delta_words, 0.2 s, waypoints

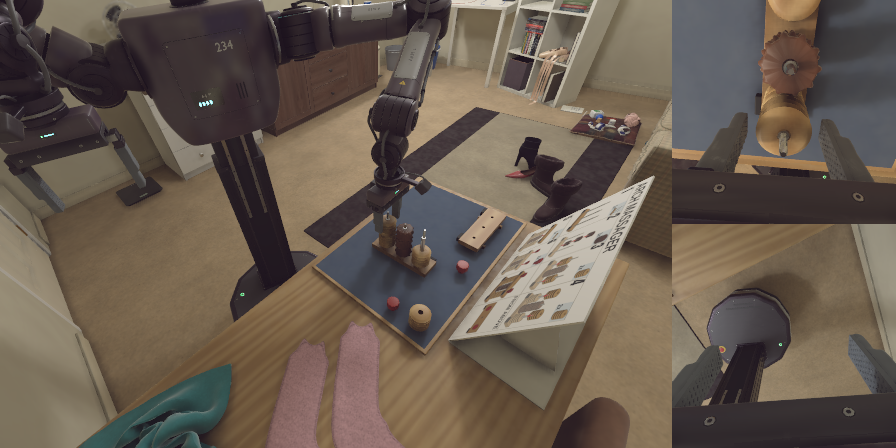R -404 265 397, 0 100 0, -90 0 -43, 110. L 86 553 594, 0 100 0, -69 0 -72, 62. Base. Camera 662, -6 68 73, 100 9 0

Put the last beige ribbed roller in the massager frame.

R right 0 L right 2 up 28 near 4 B500500500
